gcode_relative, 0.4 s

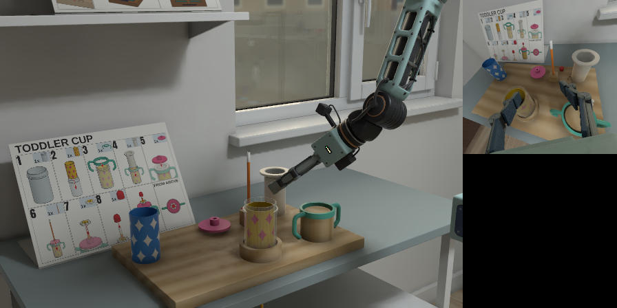R 492 202 986, 71 31 -64, 41 -91 1, 95. Camera -408 983 1362, 79 -55 -25, -58 -82 -2

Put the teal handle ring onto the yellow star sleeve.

G91 G1 X-0.1 Y-35.4 Z-0.8 A-0.4 B0.8 C5.6 S101.7
